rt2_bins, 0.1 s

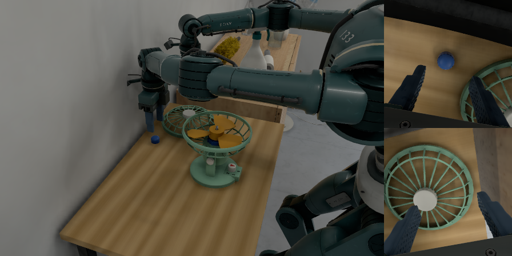R 574 -96 117, 0 0 -100, 14 -99 0, 74. L 594 92 71, 0 0 -100, 13 -99 0, 58. Base. Camera 93 811 633, 38 -74 -56, -88 -47 1

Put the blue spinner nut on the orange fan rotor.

0 128 128 128 128 128 128 83 128 128 127 128 128 128 122 128 128 128
